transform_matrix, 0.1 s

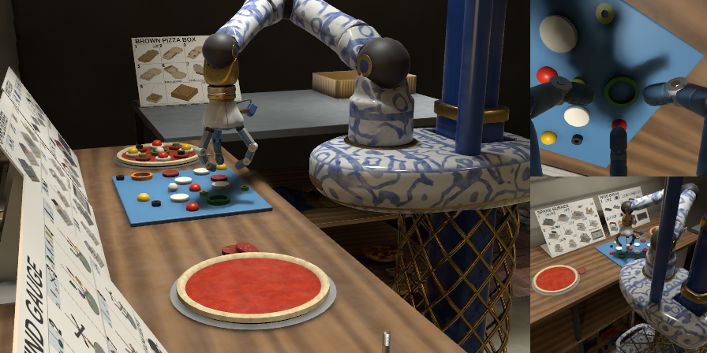R 395 -79 82, 0 1 -100, 1 100 1, 50, tips 0 -33 134, 28 16 134, -28 16 134. Base. Camera 743 1281 459, -30 -91 -27, -95 31 -1
matrix: -1.000 0.013 -0.001 0.395 0.013 1.000 0.007 -0.079 0.002 0.007 -1.000 0.082; gripper: 0.050; thumb: 0.000 -0.033 0.134; index: 0.028 0.016 0.134; middle: -0.028 0.016 0.134
base: 0.000 0.000 0.000

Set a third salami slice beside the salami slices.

matrix: -0.994 0.109 -0.004 0.386 0.109 0.994 -0.001 -0.140 0.004 -0.002 -1.000 0.078; gripper: 0.049; thumb: 0.000 -0.032 0.134; index: 0.028 0.017 0.134; middle: -0.029 0.016 0.134
